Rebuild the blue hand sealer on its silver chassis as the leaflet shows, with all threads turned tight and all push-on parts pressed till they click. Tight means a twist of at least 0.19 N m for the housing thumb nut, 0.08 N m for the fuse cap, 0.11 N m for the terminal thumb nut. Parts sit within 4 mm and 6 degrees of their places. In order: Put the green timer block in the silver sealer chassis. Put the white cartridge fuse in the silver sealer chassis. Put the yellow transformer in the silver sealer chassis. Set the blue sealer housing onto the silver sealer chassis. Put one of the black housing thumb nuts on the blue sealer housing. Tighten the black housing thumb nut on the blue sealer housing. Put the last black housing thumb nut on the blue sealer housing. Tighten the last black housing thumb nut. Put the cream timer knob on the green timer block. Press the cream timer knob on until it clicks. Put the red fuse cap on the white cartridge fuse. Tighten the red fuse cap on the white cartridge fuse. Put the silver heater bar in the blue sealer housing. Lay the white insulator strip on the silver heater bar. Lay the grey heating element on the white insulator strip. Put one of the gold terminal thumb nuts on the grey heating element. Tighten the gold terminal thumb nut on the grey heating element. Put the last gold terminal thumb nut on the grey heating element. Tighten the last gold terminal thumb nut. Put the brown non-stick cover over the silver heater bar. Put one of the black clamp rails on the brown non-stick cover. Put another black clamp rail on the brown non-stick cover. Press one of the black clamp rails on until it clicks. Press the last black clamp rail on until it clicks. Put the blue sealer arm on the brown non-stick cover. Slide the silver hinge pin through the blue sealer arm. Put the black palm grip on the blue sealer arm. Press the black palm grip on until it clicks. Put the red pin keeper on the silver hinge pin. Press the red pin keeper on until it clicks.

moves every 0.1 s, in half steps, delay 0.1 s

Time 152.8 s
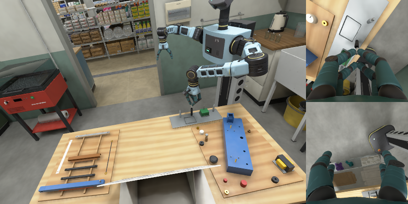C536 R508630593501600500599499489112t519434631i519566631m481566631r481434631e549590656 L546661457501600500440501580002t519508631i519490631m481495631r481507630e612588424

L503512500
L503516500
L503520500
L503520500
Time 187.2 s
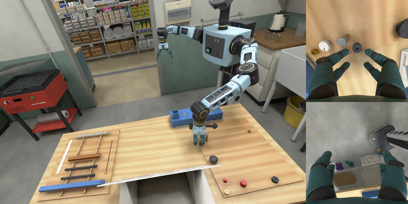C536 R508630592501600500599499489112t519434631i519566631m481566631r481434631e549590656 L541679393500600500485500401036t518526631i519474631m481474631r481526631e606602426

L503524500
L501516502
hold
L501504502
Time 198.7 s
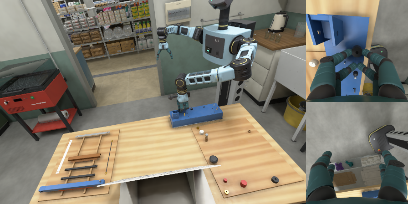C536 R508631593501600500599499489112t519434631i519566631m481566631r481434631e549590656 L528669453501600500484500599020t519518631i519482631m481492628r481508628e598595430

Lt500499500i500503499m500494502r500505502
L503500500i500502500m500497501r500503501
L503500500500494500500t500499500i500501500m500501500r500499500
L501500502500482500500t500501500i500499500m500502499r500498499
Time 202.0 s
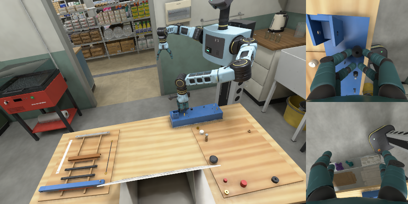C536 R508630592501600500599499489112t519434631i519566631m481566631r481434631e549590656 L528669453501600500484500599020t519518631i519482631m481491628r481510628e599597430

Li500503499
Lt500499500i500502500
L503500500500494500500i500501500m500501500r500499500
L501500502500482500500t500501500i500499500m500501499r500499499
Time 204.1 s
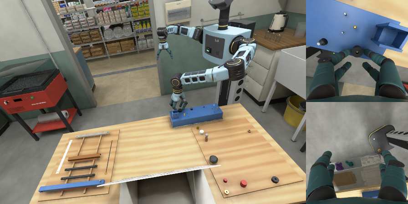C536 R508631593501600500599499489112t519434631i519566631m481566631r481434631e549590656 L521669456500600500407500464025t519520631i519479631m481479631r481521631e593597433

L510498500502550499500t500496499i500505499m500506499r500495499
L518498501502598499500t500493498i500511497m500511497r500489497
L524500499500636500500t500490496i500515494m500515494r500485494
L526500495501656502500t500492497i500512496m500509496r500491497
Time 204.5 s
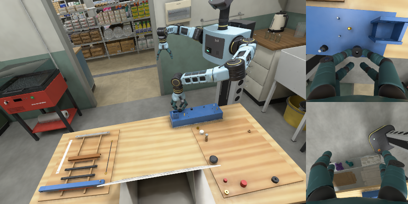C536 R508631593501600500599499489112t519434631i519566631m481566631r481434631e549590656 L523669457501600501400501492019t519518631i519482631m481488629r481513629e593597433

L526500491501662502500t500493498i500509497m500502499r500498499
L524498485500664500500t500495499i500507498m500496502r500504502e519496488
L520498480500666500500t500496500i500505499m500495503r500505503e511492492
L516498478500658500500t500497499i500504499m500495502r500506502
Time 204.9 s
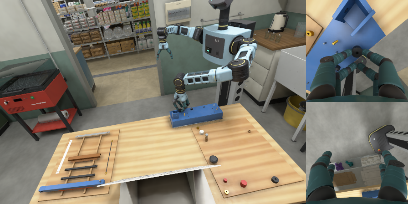C536 R508630593501600500599499489112t519434631i519566631m481566631r481434631e549590656 L526669455501600500429500571019t519518631i519482631m481491628r481509628e596597431

L510500483500616500500t500497499i500503499m500495501
L507500490500568500500t500498499i500502499m500496501r500504501
Lm500497501
Li500502500m500498501r500502501
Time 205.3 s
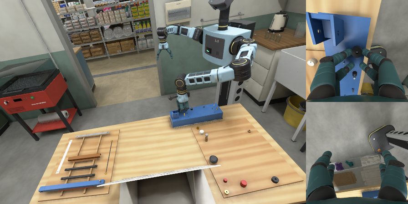C536 R508631593501600500599499489112t519434631i519566631m481566631r481434631e549590656 L528669453501600500482500598020t519518631i519482631m481486630r481514630e598596430

hold
Li500503500
Lt500499500i500502500
L503500500500494500500i500501500
L501500502500482500500t500501500i500499500m500499500r500501500
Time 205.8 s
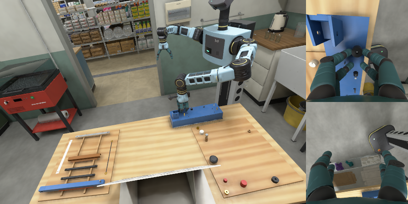C536 R508631593501600500599499489112t519434631i519566631m481566631r481434631e549590656 L528669453501600500484500599021t519518631i519481631m481485631r481516630e598596430

L499500508500442500500t500503500i500496500m500497500r500503500
L495500514500398500500t500504500i500495500m500496500r500504500
L490498517500364500500i500497500
L486498518500348500500m500496500r500504500
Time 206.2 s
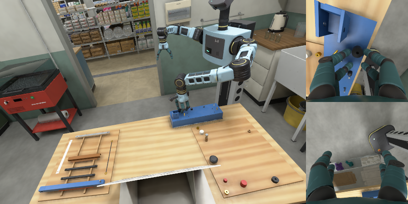C536 R508630593501600500599499489112t519434631i519566631m481566631r481434631e549590656 L527670454501600500453500588028t519522631i519478631m481482631r481518630e598596430

L482498516500342500500
L481500512500340500500m500497501e476500515
L479500506500338500500r500502501
L480500503498346501500
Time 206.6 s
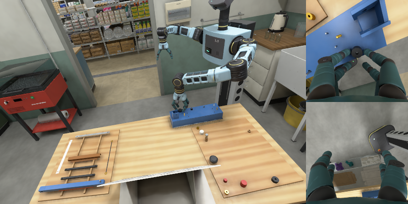C536 R508630593501600500599499489112t519434631i519566631m481566631r481434631e549590656 L524669456501600501403501524029t519523631i519477631m481478631r481521631e595597432

L484500499498386501500m500499500
hold
hold
hold
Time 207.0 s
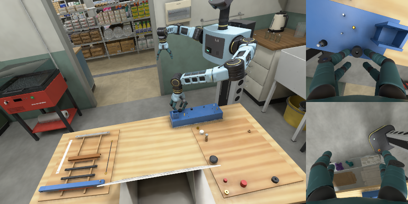C536 R508631593501600500599499489112t519434631i519566631m481566631r481434631e549590656 L521670456500600500406500466029t519523631i519477631m481477631r481523631e593597433

L503498500
hold
Lt499495500i500505500m500505500r500495500
L503498500t499496499i500506498m500506498r500494498
L506498501500508500500t500496500i500504500m500504500r500496500
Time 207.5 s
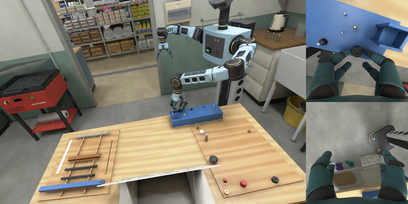C536 R508631593501600500599499489112t519434631i519566631m481566631r481434631e549590656 L521670456500600500407500464025t519520631i519479631m481479631r481521631e593597434

L511498502500550500500t500496499i500506498m500505498r500494498
L518498501500598500500t500493498i500511497m500510497r500489497
L524498499501636502500t500490496i500515494m500515494r500485494
L526498495501656502500i500513495m500510496r500490496
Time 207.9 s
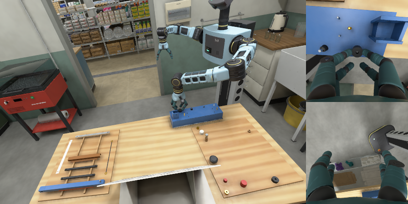C536 R508631593501600500599499489112t519434631i519566631m481566631r481434631e549590656 L523670457500600500400500492019t519518631i519483631m481487629r481512629e593597433

L526498491500662500500t500493498i500511496m500503499r500497499
L525498486500664500500t500495499i500508498m500497502r500503502e519494488
L521498482500666500500t500497500i500506499m500495503r500505503e511492492
L516498478500658500500i500504499m500494502r500506502
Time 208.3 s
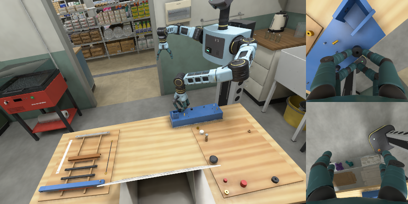C536 R508630593501600500599499489112t519434631i519566631m481566631r481434631e549590656 L526669455500600500429500570019t519518631i519483631m481492628r481508628e597597431

L510498483500616500500t500498499i500503499m500495502r500505502
L506498491500568500500t500498499m500496501r500504501
Li500503499m500497501r500503501
Lt500499500m500497501
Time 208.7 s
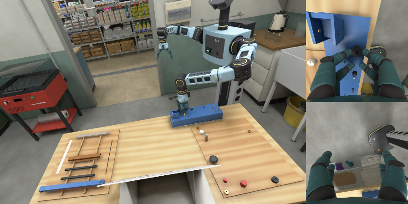C536 R508630592501600500599499489112t519434631i519566631m481566631r481434631e549590656 L528669453501600500482500598020t519518631i519482631m481486630r481513630e598596430

Li500502500r500502501
hold
Lt500499500r500501500
L503500500500494500500i500501500
L501500502500482500500t500501500i500499500
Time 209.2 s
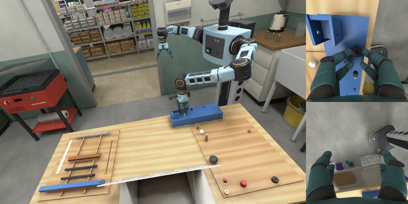C536 R508630593501600500599499489112t519434631i519566631m481566631r481434631e549590656 L528669453501600500484500599021t519518631i519481632m481484631r481516631e598596430

L499500508500442500500t500504500i500497500m500497500r500503500
L496500515500398500500t500505500i500496500m500496500r500504500
L492500519500364500500t500503500m500496500r500505500
L487500520500348500500i500498499m500496500r500504500
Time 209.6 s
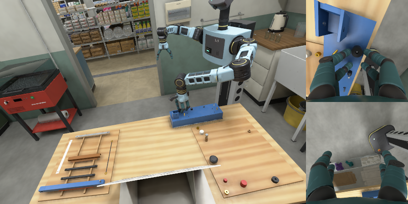C536 R508631593501600500599499489112t519434631i519566631m481566631r481434631e549590656 L527669454501600500453500588028t519522631i519478632m481481631r481518631e598596430

L482498516500342500500r500503500
L480498510500340500500e478496514
L478498504500340500500e476496515
L478498501498348501500r500501500
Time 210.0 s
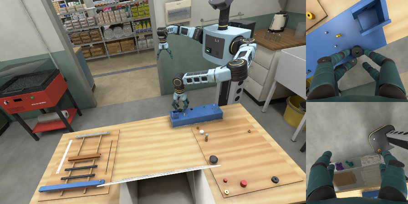C536 R508630593501600500599499489112t519434631i519566631m481566631r481434631e549590656 L524669456501600501403500524030t519523631i519477631m481478631r481522631e595597432

L484498499498386501500
hold
hold
hold
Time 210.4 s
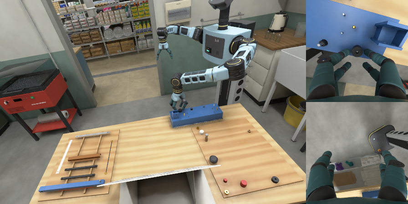C536 R508631593501600500599499489112t519434631i519566631m481566631r481434631e549590656 L521669456500600500406500466030t519523631i519477631m481478631r481522631e593596433

L503500500
hold
Lt500495499i500504500m500504500r500496500
hold
L504500499502508499500t500496500i500504500
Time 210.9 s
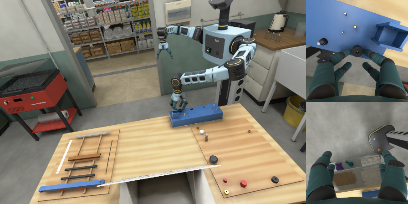C536 R508631593501600500599499489112t519434631i519566631m481566631r481434631e549590656 L521669457500600500407500464026t519520631i519478631m481479631r481521631e593596433

L510500500502550499500t500498499i500503499m500502499r500498499
L518500501500598500500t500495499i500507498m500507498r500493498
L524500499500636500500t500492497i500512496m500512496r500488496
L526498495500656500500t500491496i500513495m500513495r500487495
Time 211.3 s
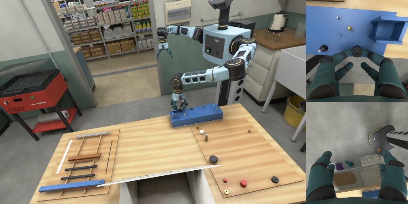C536 R508631593501600500599499489112t519434631i519566631m481566631r481434631e549590656 L523670457500600500400500492020t519518631i519482630m481485630r481516630e593597433

L526498491500662500500t500489496i500515495m500511496r500489496
L525498486500664500500t500490497i500513495m500505498r500495498
L521498482500664500500t500492498i500512496m500501500r500499500
L516498478500658500500i500511497m500500501r500500501e516496491
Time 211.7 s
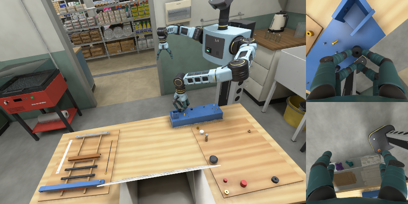C536 R508631593501600500599499489112t519434631i519566631m481566631r481434631e549590656 L526670455501600500429500571018t519517630i519483630m481494626r481507626e596597431

L511498482500616500500t500495499i500508498m500497502r500503502e506492495
L507498490500568500500t500496499i500506498m500495502r500505502
Lt499497500i500504499m500494502r500506502
Lt499498500i500503500m500494502r500506502
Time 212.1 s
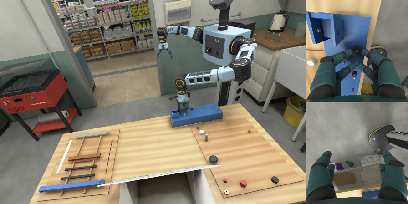C536 R508631593501600500599499489112t519434631i519566631m481566631r481434631e549590656 L528670453501600500482500598019t519517631i519482631m481490628r481510628e598596430

Li500502499
Lt500499499i500502499m500496501r500504501
Li500501499m500498500r500502500
L503500500500494500500t500499500i500501500m500501500r500499500
L501500502500482500500t500501500i500499500m500501499r500499499
